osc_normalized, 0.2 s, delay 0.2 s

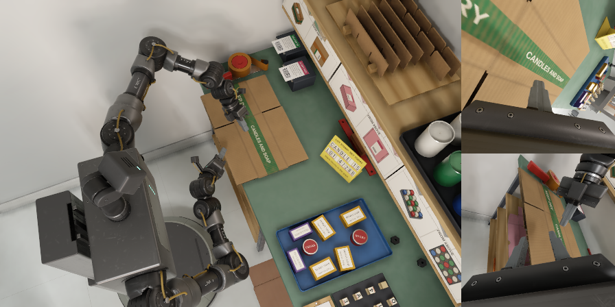R 394 267 68, 52 73 -44, 61 5 79, 44. L 528 351 67, 29 -51 -81, 41 -70 59, 0. Base. Camera 285 -373 1535, 9 39 -91, 96 -29 -3

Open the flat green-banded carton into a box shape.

[0.032, 0.011, -0.097, 0.000, 0.000, 0.000, 0.21, 0.000, -0.003, -0.107, 0.000, 0.000, 0.000, 1.00, 0.000, 0.000, 0.000]
